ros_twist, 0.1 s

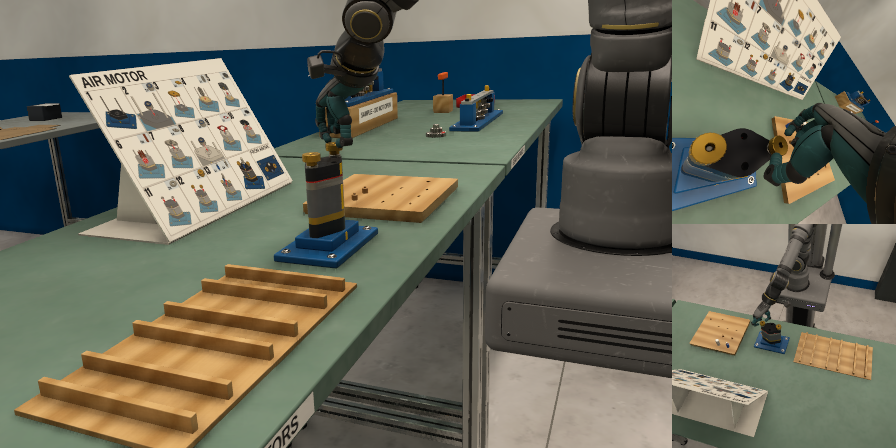R 454 -69 138, 0 0 -100, 76 -65 0, 18, tips 14 18 91, 14 61 91, 6 36 61. Base. Camera 50 783 306, 41 -86 -29, -91 -42 -5

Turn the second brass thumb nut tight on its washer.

twist: {linear: {x: 0.001, y: -0.004, z: -0.002}, angular: {x: 0.01, y: 0.03, z: 1.02}}
gripper: {position: 0.019}
thumb: {thumb_x: 0.000, thumb_y: 0.000, thumb_z: 0.000}
index: {index_x: 0.000, index_y: 0.000, index_z: 0.000}
middle: {middle_x: -0.010, middle_y: 0.000, middle_z: 0.007}
cmd_vel: {linear: {x: 0.000, y: 0.000}, angular: {z: 0.00}}
